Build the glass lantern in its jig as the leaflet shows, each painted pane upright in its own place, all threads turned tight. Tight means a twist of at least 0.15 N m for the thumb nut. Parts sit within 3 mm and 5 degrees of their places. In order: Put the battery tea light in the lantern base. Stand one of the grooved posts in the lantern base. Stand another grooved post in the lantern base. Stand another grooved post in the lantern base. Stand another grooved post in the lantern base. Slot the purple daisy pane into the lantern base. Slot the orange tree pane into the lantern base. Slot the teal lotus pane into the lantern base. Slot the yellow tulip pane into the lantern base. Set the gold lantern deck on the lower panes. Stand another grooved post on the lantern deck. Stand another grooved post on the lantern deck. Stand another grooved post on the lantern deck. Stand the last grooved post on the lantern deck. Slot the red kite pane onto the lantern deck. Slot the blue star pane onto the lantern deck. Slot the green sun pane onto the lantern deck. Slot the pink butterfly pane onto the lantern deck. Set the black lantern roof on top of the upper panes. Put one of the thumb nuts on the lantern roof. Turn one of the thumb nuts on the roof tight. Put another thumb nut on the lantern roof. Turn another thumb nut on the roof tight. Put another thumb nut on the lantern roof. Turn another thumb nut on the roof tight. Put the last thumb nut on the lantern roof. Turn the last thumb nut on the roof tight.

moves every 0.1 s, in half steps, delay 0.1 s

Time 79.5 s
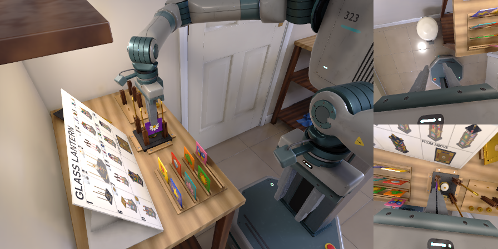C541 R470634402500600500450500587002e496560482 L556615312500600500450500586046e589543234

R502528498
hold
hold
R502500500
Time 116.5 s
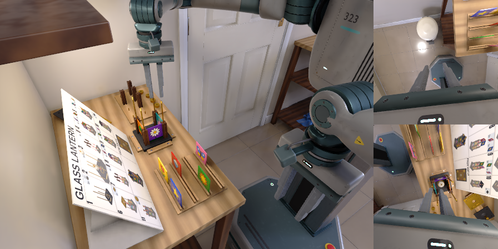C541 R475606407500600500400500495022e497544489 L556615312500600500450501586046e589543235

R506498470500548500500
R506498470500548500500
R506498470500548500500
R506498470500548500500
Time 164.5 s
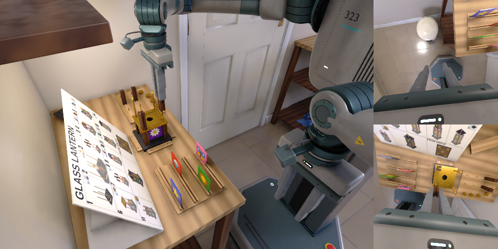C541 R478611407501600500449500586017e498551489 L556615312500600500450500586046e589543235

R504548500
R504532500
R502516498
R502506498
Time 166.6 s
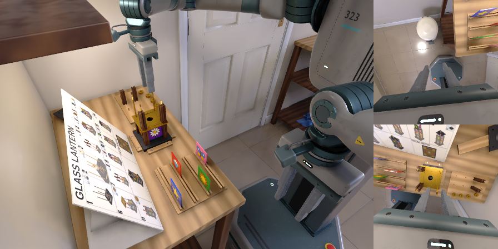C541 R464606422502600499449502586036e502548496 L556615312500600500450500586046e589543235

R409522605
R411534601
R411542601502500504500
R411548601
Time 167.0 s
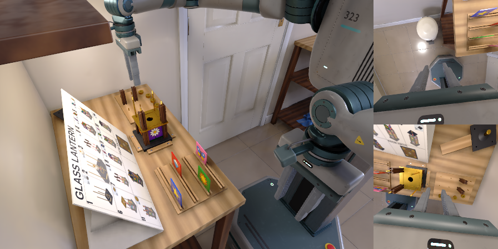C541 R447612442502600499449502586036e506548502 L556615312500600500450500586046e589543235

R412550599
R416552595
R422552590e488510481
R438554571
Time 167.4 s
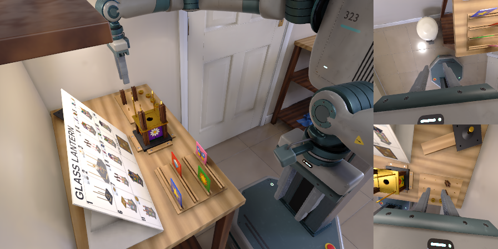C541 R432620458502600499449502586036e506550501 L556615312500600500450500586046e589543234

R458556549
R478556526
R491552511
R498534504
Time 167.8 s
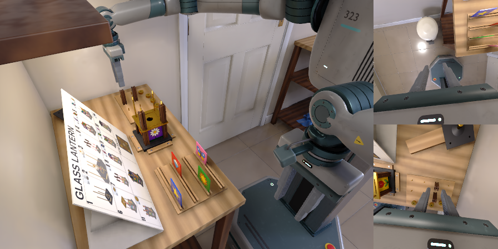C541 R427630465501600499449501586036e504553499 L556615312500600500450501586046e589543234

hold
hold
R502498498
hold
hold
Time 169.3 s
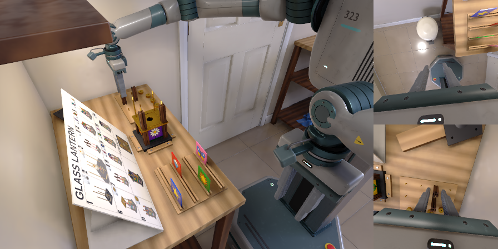C541 R426641465500600500450500587036e504557497 L556615312500600500450500586046e589543235

hold
hold
R502496500
hold
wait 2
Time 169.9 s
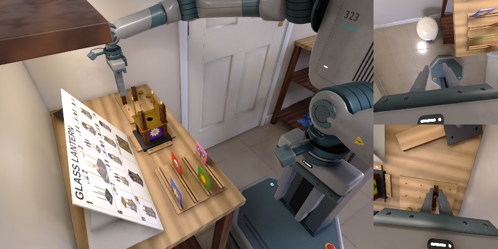C541 R426641465500600500450500587017e504557497 L556615312500600500450501586046e589543235

R502474498
R502448498
R504412498
R506388495
R516378479
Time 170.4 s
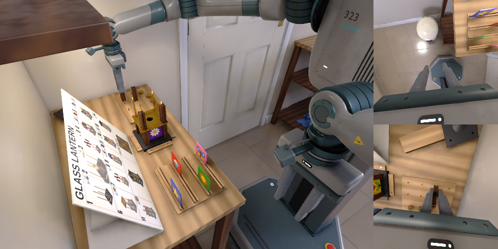C541 R426632465500600499450500587017e505553499 L556615312500600500450501586046e589543235

R526380456e494460500
R538394431e491466493
R547410412e487474487
R553422398500498498500e482478478
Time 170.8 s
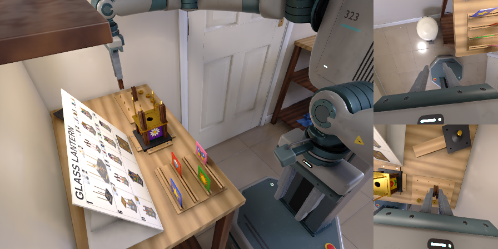C541 R430613457499600500450500587017e505547500 L556615312500600500450501586046e589543234

R555428394
R557430392
R559432391
R559434389
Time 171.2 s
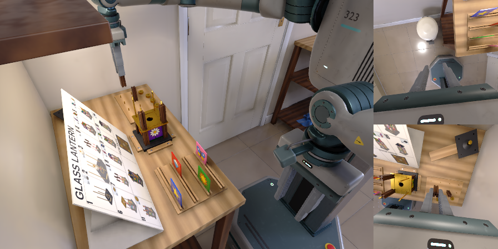C541 R438603442499600500450500586017e502545497 L556615312500600500450501586046e589543235

R559442389
R555456394
R550474406
R538490429
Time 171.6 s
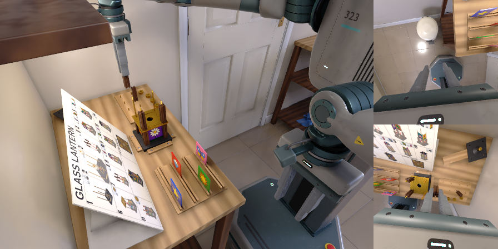C541 R448593421500600500450500586017e496543488 L556615312500600500450501586046e589543235

R526504454
R516514477
R509520491e497502494
Re500500500
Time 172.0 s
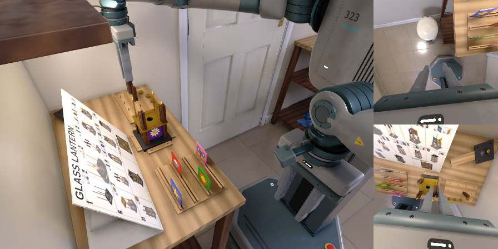C541 R452594414500600500449500586017e495544485 L556615312500600500450500586046e589543235

hold
R502500500
hold
hold
hold
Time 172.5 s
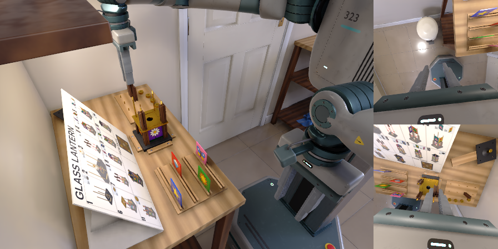C541 R452596414500600500449500586017e495544485 L556615312500600500450500586046e589543235

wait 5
R502500498
R504504498500500502500
R504508498
R504510498
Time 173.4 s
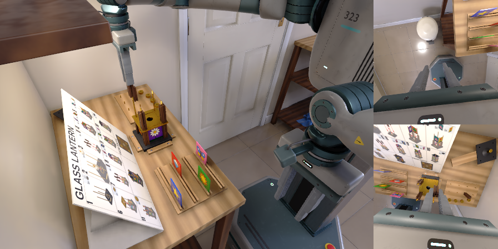C541 R452597413500600500449500586017e495544486 L556615312500600500450500586046e589543235

R502510500
hold
hold
hold
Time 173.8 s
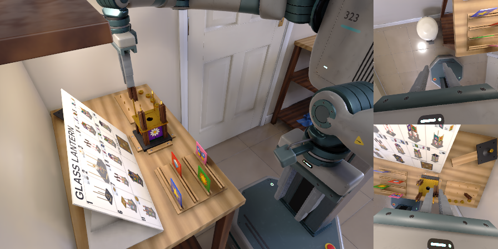C541 R452598414499600500449500586017e495545486 L556615312500600500450500586046e589543235

hold
R504520498
R504546498500500502500
R502576498
R500590500500500504500
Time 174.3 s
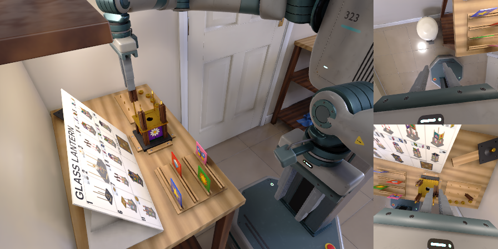C541 R452605413499600500450500586017e496547486 L556615312500600500450500586046e589543235

R500586500
R502570500500500504500
R502548500
R502532500
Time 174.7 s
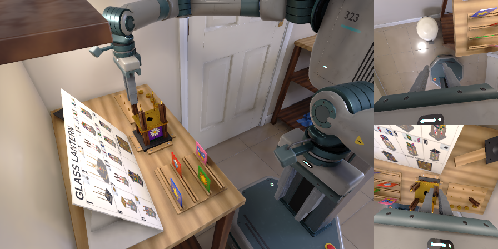C541 R452618414498600499450499586017e497553487 L556615312500600500450500586046e589543235

R502516500
hold
hold
hold
hold
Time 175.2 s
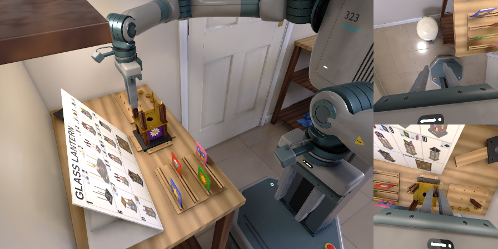C541 R452620414497600500450499586017e497554487 L556615312500600500450500586046e589543235

R502500500502500500519
hold
hold
hold
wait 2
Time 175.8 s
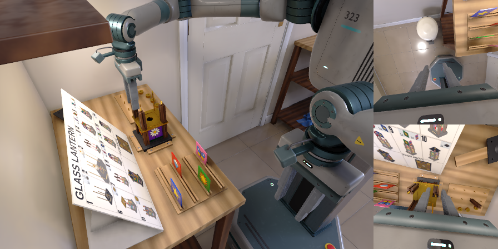C541 R452620414497600500450499586036e497554487 L556615312500600500450500586046e589543235

hold
hold
R502474498
R502450502
R499426516
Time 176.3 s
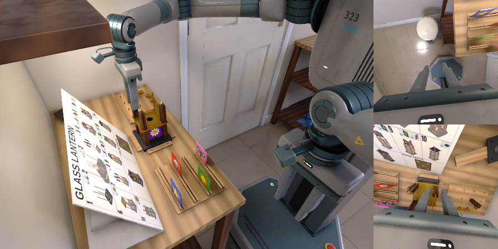C541 R452618414497600500450498586036e497553487 L556615312500600500450501586046e589543235

R495418538
R486440571e519466538
R480474601500500498500
R474510618
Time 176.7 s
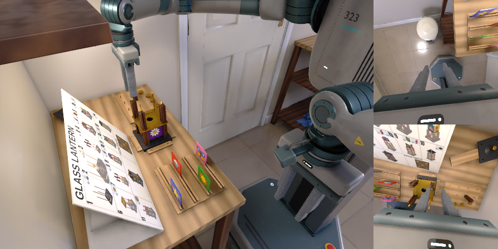C541 R451608419497600500449498586036e498549490 L556615312500600500450500586046e589543235

R474530624
R474538626500500498500
R474542624
R474544622
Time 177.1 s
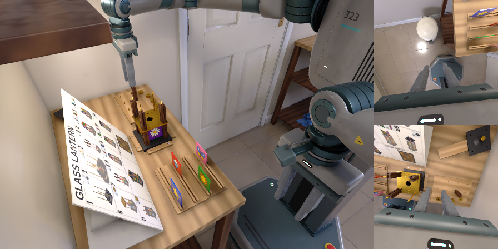C541 R445612442499600500449500586036e507548503 L556615312500600500450500586046e589543235

R474544622
R476544618502502500500
R479544609
R483548583
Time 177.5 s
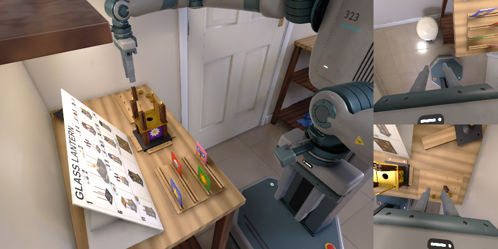C541 R441620462500600500450500586036e513549509 L556615312500600500450500586046e589543234

R489552555
R496552530
R499546514e495510494
R502530504e495506494
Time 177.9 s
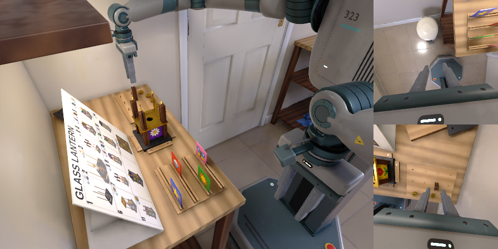C541 R438629471500600500450500587036e514551510 L556615312500600500450500586046e589543234

R502514500e493500493
Re496502496
hold
hold
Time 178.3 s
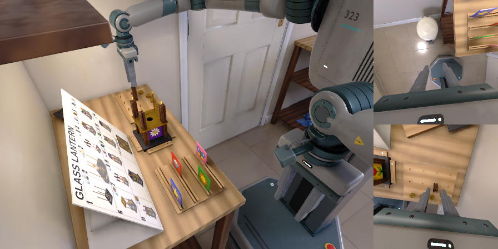C541 R438632472500600500450499587036e514551510 L556615312500600500450501586046e589543234

hold
hold
R502516498500498500500
R504534498
R504546498
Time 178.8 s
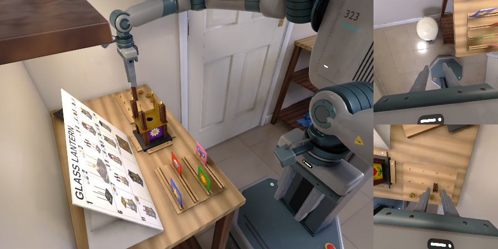C541 R438634472499600500450499586036e514552510 L556615312500600500450500586046e589543234

R504544500
R502530500
hold
hold
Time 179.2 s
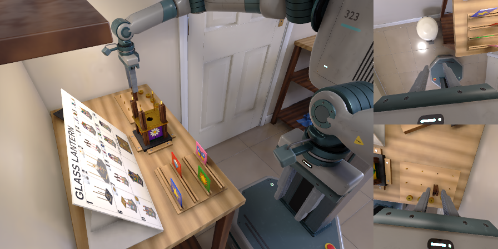C541 R438641472500600500449500586036e513554509 L556615312500600500450501586046e589543234

hold
R504496498500500500474
hold
hold
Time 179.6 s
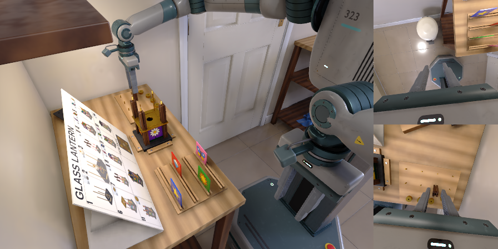C541 R438641472500600500449500586017e513554509 L556615312500600500450500586046e589543234

hold
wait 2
R502474500
R502448500
R502412498
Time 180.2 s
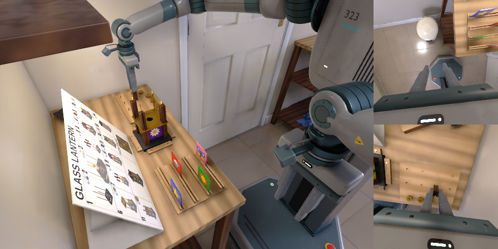C541 R438639472500600500449500586017e513553509 L556615312500600500450501586046e589543234

R506388495
R516378479
R527380460
R544394433
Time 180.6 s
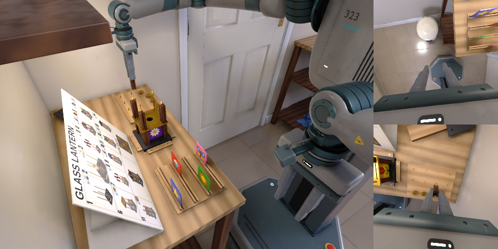C541 R440622470499600500449499586017e515549511 L556615312500600500450501586046e589543234

R555410414e491478493
R562422403e485480487
R565428399
R567430397
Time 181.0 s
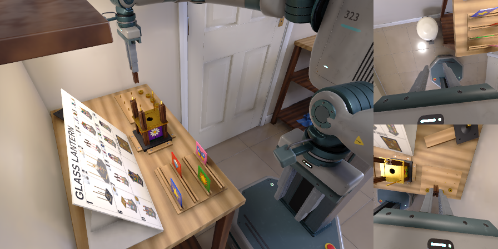C541 R449605454499600501449499586017e513544510 L556615312500600500450501586046e589543234

R569432395
R569436395
R569442393
R565458397
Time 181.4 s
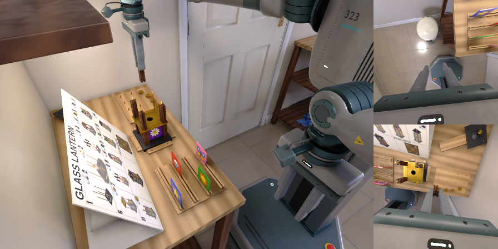C541 R460595437499600501449499586017e508543505 L556615312500600500450501586046e589543235

R560474407
R546492432
R530504456e482498476
R516514477
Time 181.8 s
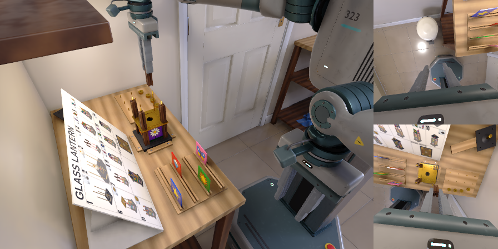C541 R468592424499600501449499586017e503543499 L556615312500600500450500586046e589543235

R509518491
R504514496
hold
R502502500
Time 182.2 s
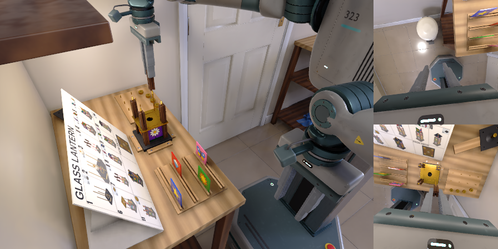C541 R468595423500600500449500586017e503543499 L556615312500600500450501586046e589543235

hold
hold
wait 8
R504500498
R504504498500498500500
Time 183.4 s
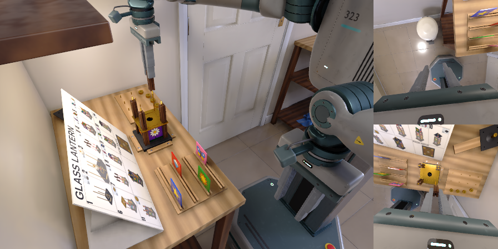C541 R468595423500600500449500586017e503543499 L556615312500600500450500586046e589543235

R504508500
R504510500
R504510500
hold
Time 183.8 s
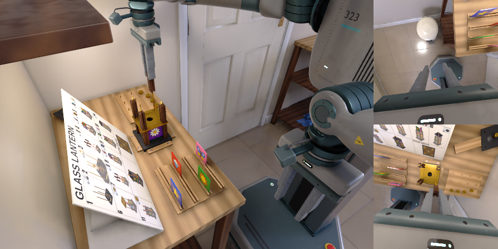C541 R468597423500600500449500586017e504544499 L556615312500600500450500586046e589543235

hold
hold
hold
R502520500
R502546500502500500500
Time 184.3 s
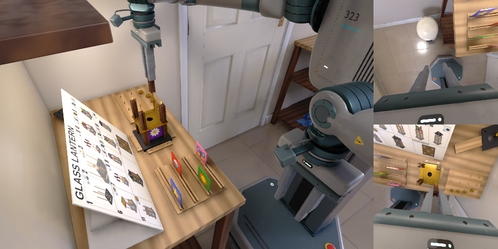C541 R469598423500600500449500586017e504544499 L556615312500600500450500586046e589543235

R502576500
R502590498502500500500
R504586498502500500500
R504572500
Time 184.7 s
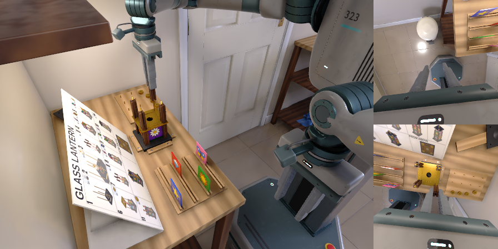C541 R468610423500600502449499586017e504549499 L556615312500600500450500586046e589543235

R502548500
R502530500
hold
R502506500
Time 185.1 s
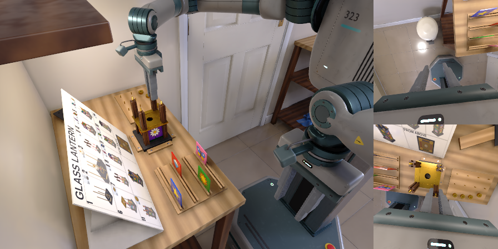C541 R469619423500600502449498586017e504552499 L556615312500600500450500586046e589543235

hold
hold
R504500498502500500519
hold
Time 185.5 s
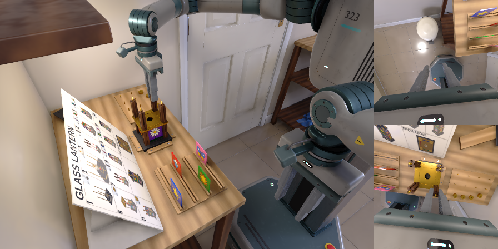C541 R469619423500600502449498586036e504552499 L556615312500600500450500586046e589543235

R502498498
hold
hold
hold
R504472500
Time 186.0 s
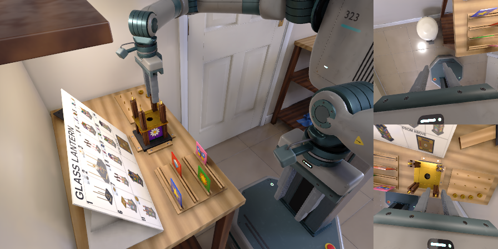C541 R468619423500600503449498586036e504552499 L556615312500600500450501586046e589543235

R504446498500502500500
R507426489500510500500
R512424475500520500486
R520444457500532500500e476484470
